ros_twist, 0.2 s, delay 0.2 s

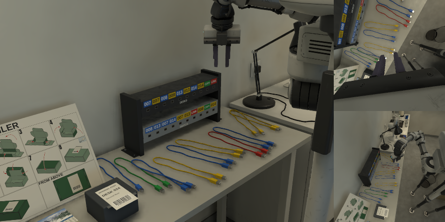R 566 -20 1158, 10 -13 -99, -77 -64 0, 24. Camera -183 848 1457, 71 -60 -38, -65 -76 -3

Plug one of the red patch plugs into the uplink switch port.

twist: {linear: {x: 0.030, y: -0.182, z: -0.129}, angular: {x: -0.17, y: -0.06, z: -1.03}}
gripper: {position: 0.024}
